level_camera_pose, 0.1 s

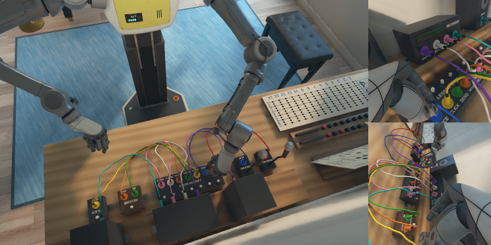R -299 824 311, 0 87 -50, 98 -9 -16, 13, tips 15 30 134, 16 71 136, 7 47 80, -11 43 72. L 140 969 281, -40 91 5, 13 0 99, 0, tips 17 -40 134, 18 -58 135, 7 -47 73, -11 -43 65. Base. Camera 1074, 3 88 47, 100 -4 0
R425706328500587450598491484013t500500500i500500500m500500500r500500500 L535742320460591505513500599000t500500500i500500500m500500500r500500500 B500500500

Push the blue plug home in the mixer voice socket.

Rt499500500 Lt501490497i501510496m500500497r500499497
